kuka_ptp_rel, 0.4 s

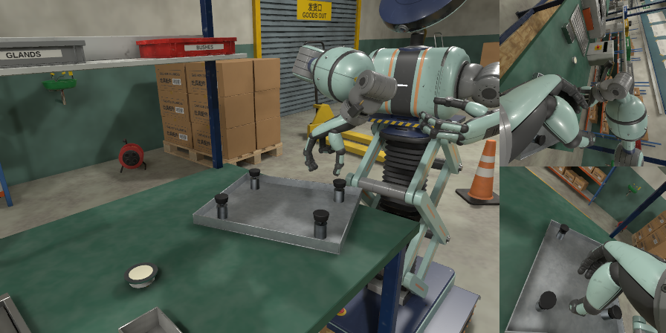R joints 104 -8 -104 61 92 -116 150, 562 15 176, 0 0 -100, 4 -100 0, 47, tips 15 16 125, 24 78 125, 6 78 125, -10 40 66. L joints -20 80 20 134 142 -23 65, 419 193 310, 0 -97 26, -85 14 51, 43, tips 15 -18 124, 24 -76 126, 6 -76 126, -10 -40 66. Torso joints 259. Camera 1222 445 459, -65 -68 -33, -71 70 -4

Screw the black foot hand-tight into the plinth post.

R: PTP_REL {A1 0.32, A2 0.09, A3 -0.05, A4 0.29, A5 0.34, A6 -0.06, A7 0.14}
R: GRIP(47.0)
L: PTP_REL {A1 -0.08, A2 -0.03, A3 0.15, A4 0.02, A5 -0.07, A6 -0.04, A7 0.11}
